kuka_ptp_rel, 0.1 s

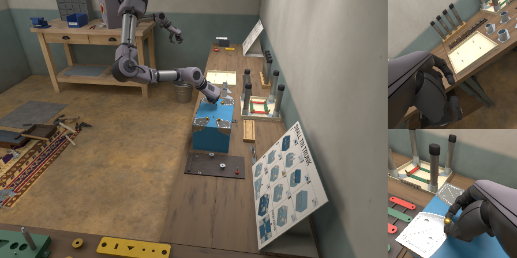R joints -32 39 114 18 -39 60, 364 -400 966, 16 37 -92, 88 -47 -4, 1, tips 15 35 125, 21 58 126, 5 45 63, -12 43 55, -28 40 51. L joints -6 51 106 64 -56 -21, 462 438 1043, 4 -2 -100, -87 50 -5, 11, tips 16 -28 108, 22 -65 110, 5 -43 74, -11 -40 66, -27 -38 59. Torso joints 637. Base. Camera -221 -1549 1623, 32 77 -55, 92 -38 0

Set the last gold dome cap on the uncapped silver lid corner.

R: PTP_REL {A1 0.30, A2 2.10, A3 -0.36, A4 5.45, A5 0.62, A6 -4.96}
R: GRIP(0.0)
L: GRIP(11.4)
